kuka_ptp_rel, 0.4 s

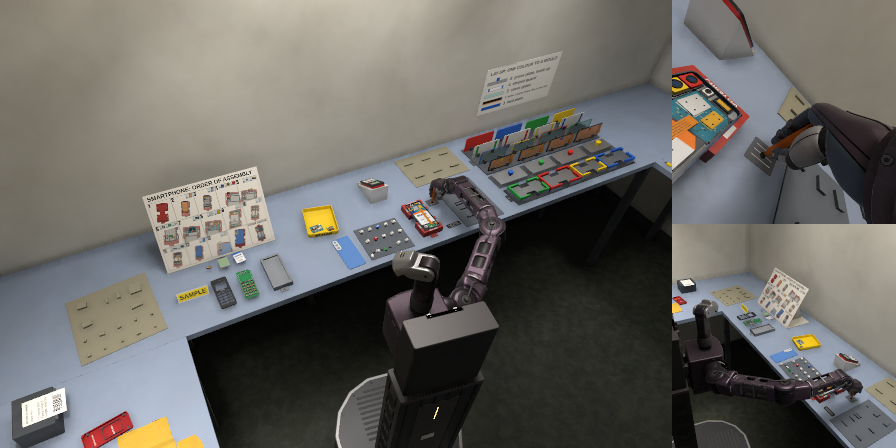R joints 107 49 -113 57 106 -41 -6, 672 -355 861, 17 -3 -98, 97 18 16, 0, tips 13 33 104, 21 47 106, 5 44 105, -9 36 47, -18 35 43. Torso joints 460. Base. Camera -699 486 2276, 67 -20 -72, -28 -96 1

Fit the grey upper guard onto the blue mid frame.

PTP_REL {A1 2.00, A2 -0.28, A3 -0.18, A4 0.04, A5 0.05, A6 -1.81, A7 0.41}
SET_thumb({thumb_x -0.1, thumb_y -1.9, thumb_z 0.9})
SET_middle({middle_x -0.6, middle_y 0.1, middle_z -0.2})
